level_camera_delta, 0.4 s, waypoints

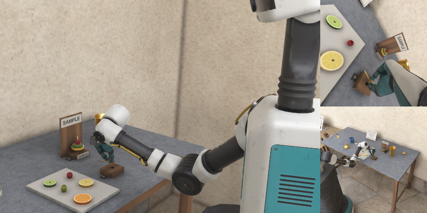R -157 571 1258, 28 93 24, -78 7 63, 1, tips 15 35 124, 16 57 126, 7 44 65, -10 42 58, -22 41 52. Base. Camera 635, 2 27 96, 100 -6 0

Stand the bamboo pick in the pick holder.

R504496509452506524499t501511497i502488496m500501499r500501498l500500499 B500500500
